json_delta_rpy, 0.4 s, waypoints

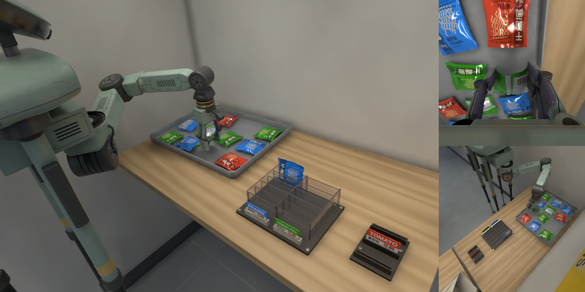R 621 -48 895, 0 1 -100, -100 6 0, 57. Base. Camera 41 -764 1438, 55 65 -53, 70 -70 -12

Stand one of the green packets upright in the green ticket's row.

{"arm": {"position": {"x": 2.5, "y": -40.8, "z": 51.1}, "rotation": {"roll": -0.9, "pitch": -2.7, "yaw": 13.0}}}
